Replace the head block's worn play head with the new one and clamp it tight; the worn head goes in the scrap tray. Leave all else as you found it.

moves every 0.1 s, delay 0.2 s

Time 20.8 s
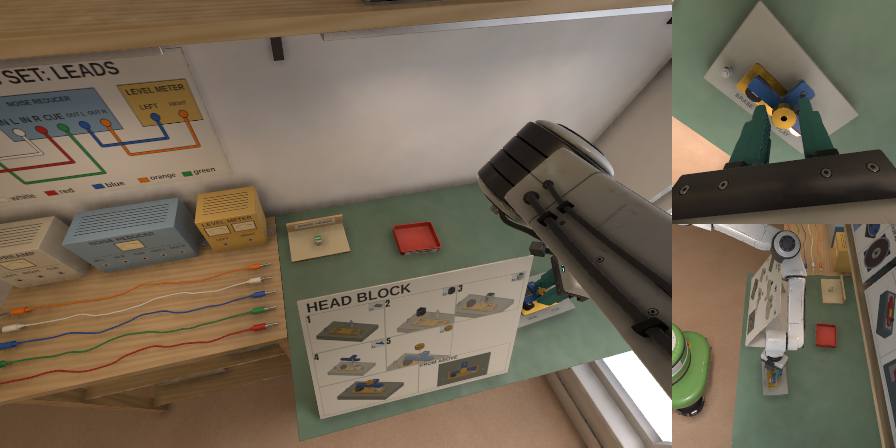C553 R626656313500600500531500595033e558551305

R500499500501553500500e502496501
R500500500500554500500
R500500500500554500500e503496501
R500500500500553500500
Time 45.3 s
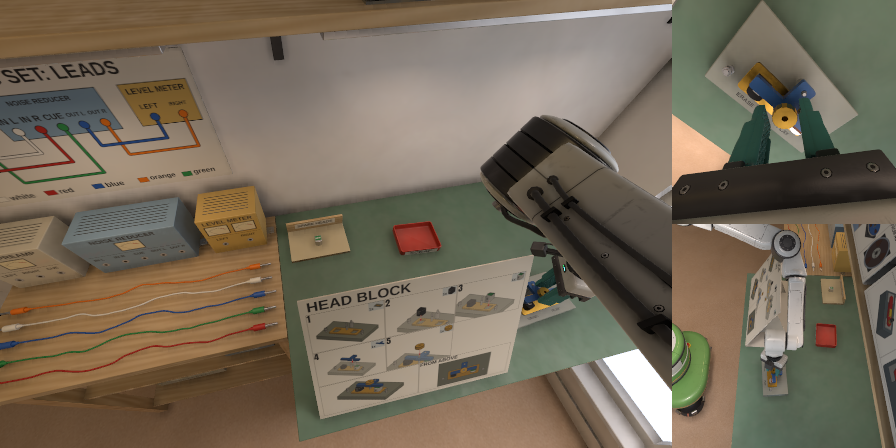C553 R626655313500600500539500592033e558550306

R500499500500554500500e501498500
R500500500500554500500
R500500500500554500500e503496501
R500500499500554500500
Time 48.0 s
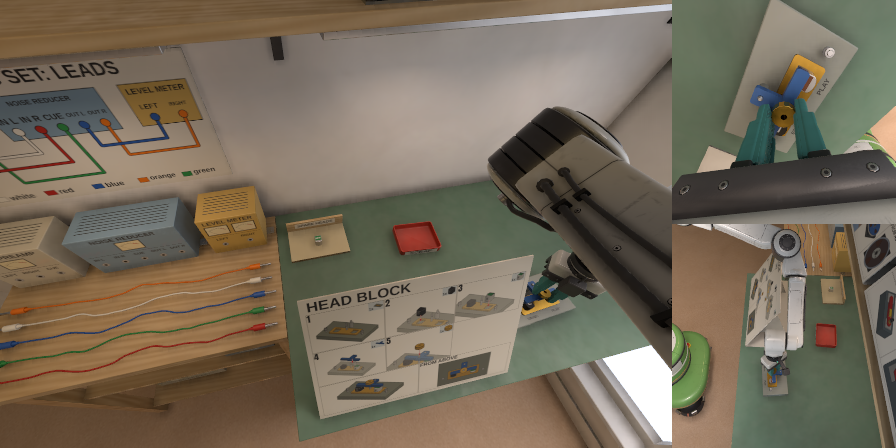C553 R626655313500600500580500440024e559549306

R499498500500450500500
R499498500500450500500e498500500
R499498500500454500500
R500499500500471500500
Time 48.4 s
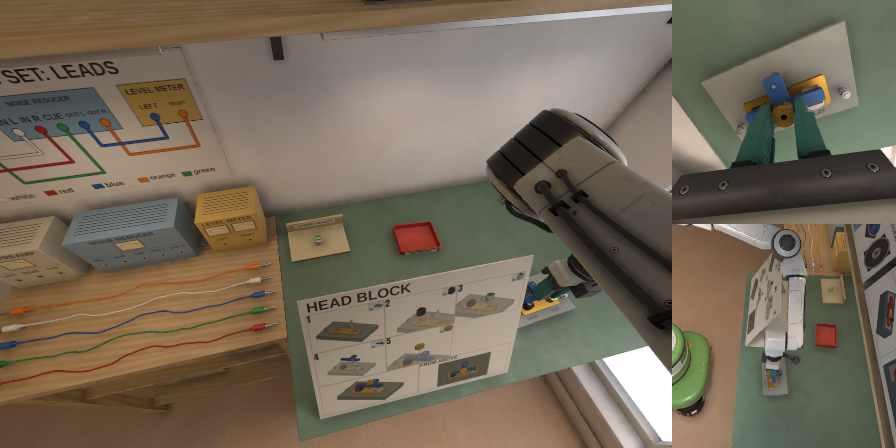C553 R626655312500600500598500518024e559549306

hold
hold
hold
R499495500
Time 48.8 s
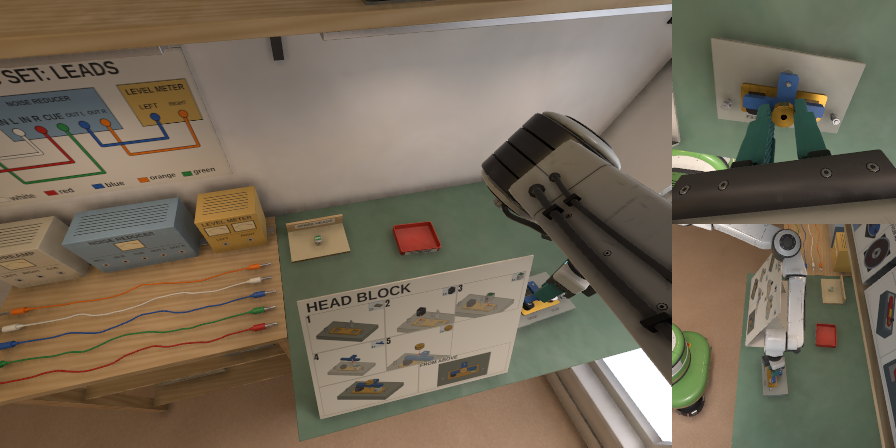C553 R626654313500600500581500559025e558549306

R499490500
R501487502e502488503
R505488504500503500500e504490502
R510493510500508500500
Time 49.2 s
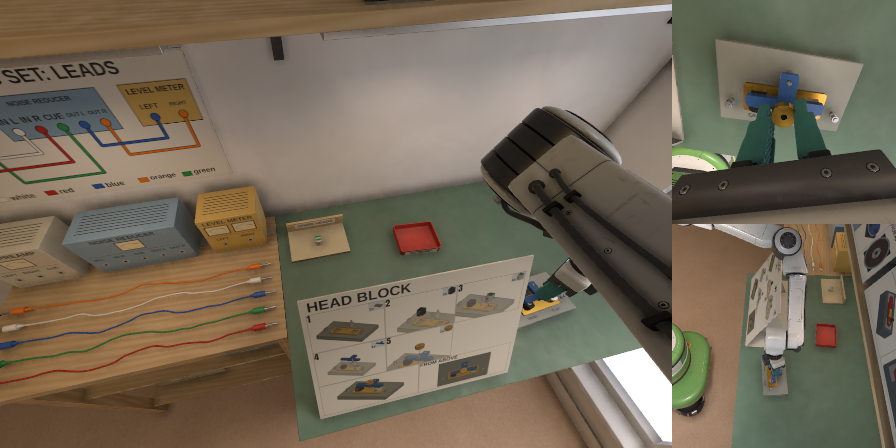C553 R626652313500600500581500559025e558548306

R515499517500512500500
R518502520500514500500
R519503520500515500500
R517506519501514500500
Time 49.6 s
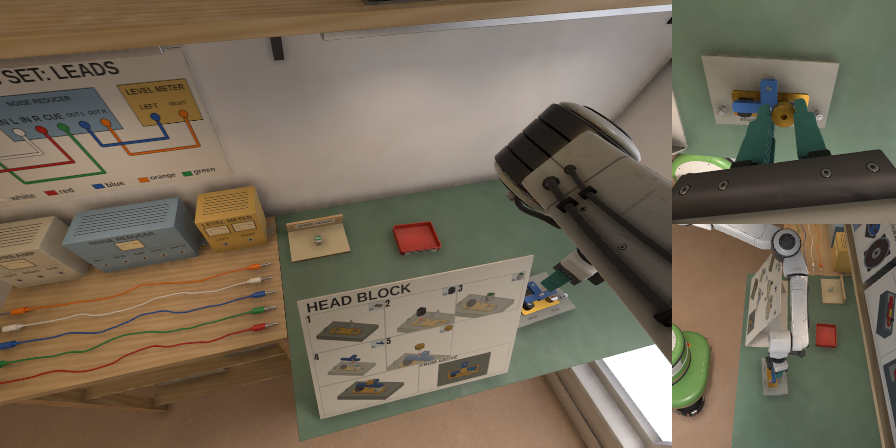C553 R631650318500600500588500548025e561547306

R514511516501512500500
R509515511501508499500
R504519505
R502520502500501500500e509512494
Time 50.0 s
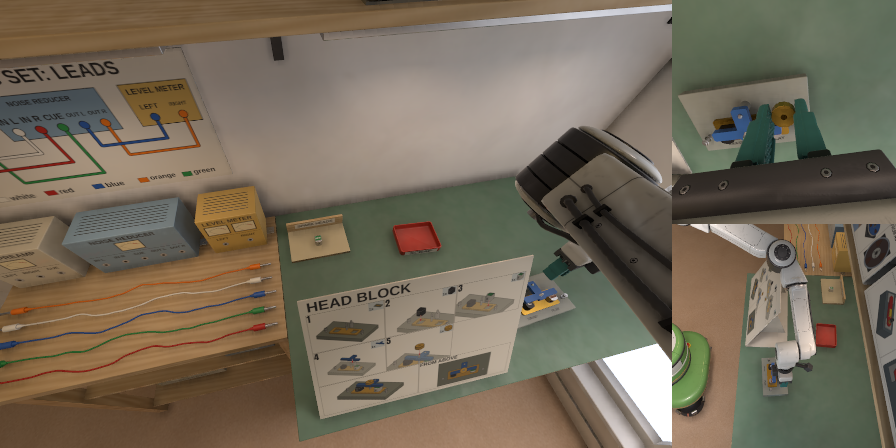C553 R638653326500600500595500530025e569552304

R501518500
R500513500
R499509500
hold
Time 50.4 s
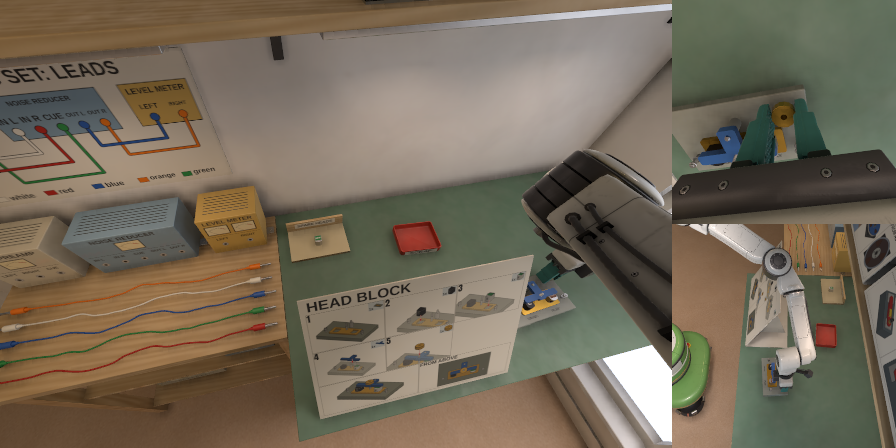C553 R639661326500600500596501528025e573558301

hold
R500500500
hold
R500500500500500500510
R500500500500500500508
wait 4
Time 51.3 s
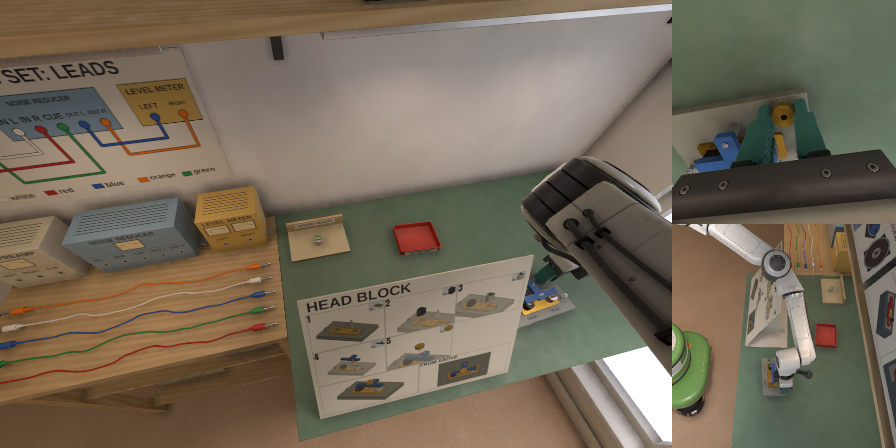C553 R638663326500600500596500528025e574560301

R500498499
R500491499
R499482499
R494475497
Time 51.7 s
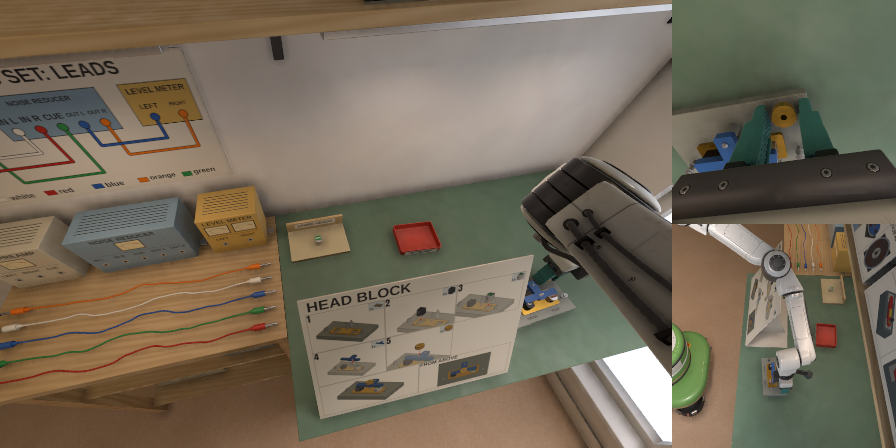C553 R638663326500600500596500528033e574560301

R486474493e480475511
R479483488e475480509
R476494485e475488506
R477503486
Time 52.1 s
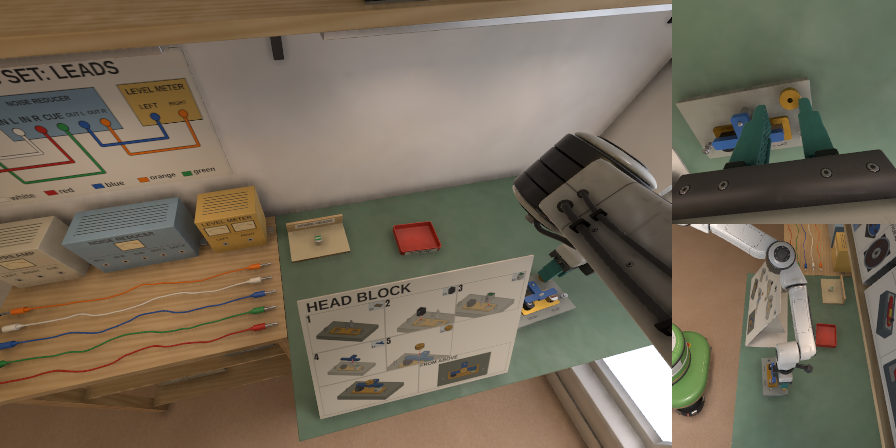C553 R636654325500600500596500528033e568552304

R481507489
R488511492
R494513496
R498511499
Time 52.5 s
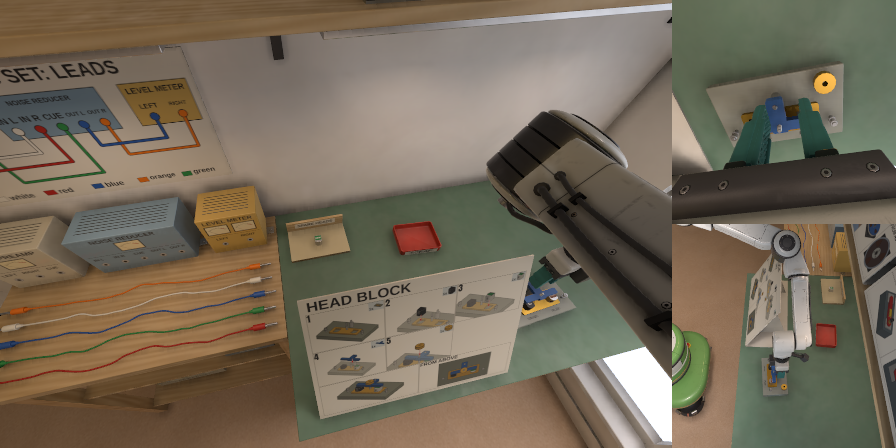C553 R626654319500600500596500528033e559549306

R500508500
hold
R500501499
hold
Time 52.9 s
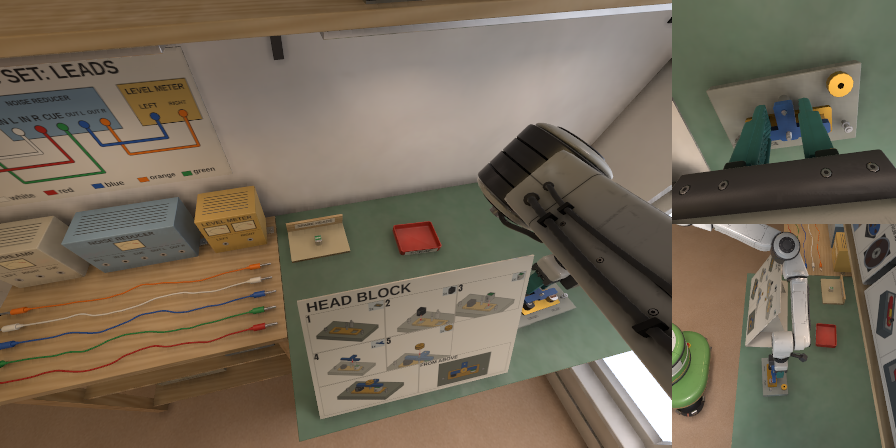C553 R625658319500600500596500528033e558552305

hold
R500500500500500500480
hold
hold
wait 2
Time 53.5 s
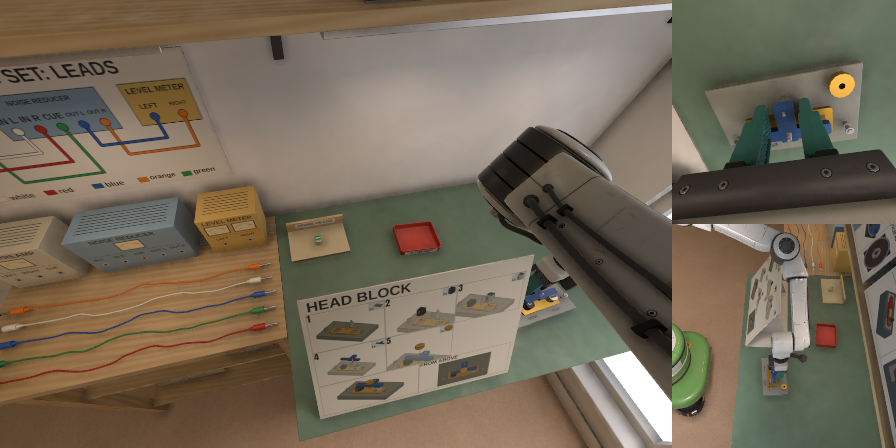C553 R625659318500600500596500528033e558553305

hold
hold
R500499500
R500498500500500500492
R500492500
